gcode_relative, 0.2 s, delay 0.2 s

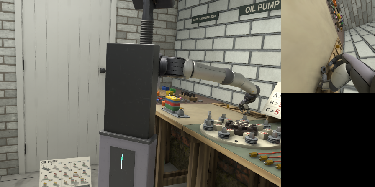R 573 -516 860, 22 -23 -95, 78 63 3, 17, tips 14 19 90, 14 60 91, 5 37 63, -8 34 56. Base. Camera -1117 -467 1203, 91 38 -16, 39 -92 6

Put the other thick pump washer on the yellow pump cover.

G91 G1 X0.1 Y0.0 Z-0.6 A0.0 B0.0 C0.0 S17.4
